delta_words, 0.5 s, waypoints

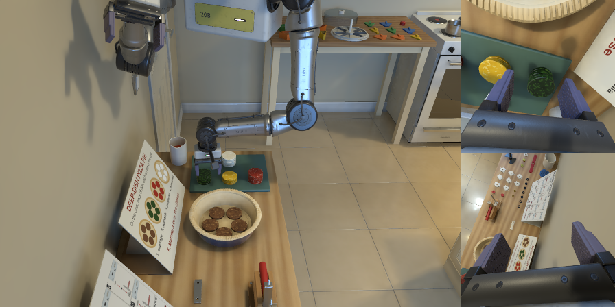R -199 317 828, 4 70 -71, -85 -35 -40, 94. L -74 944 1165, 0 100 0, -99 0 -12, 69. Base. Camera 1044, 1 60 80, 100 -1 0

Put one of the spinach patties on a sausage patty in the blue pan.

L left 20 down 1 away 40 ccw 6 B500500500
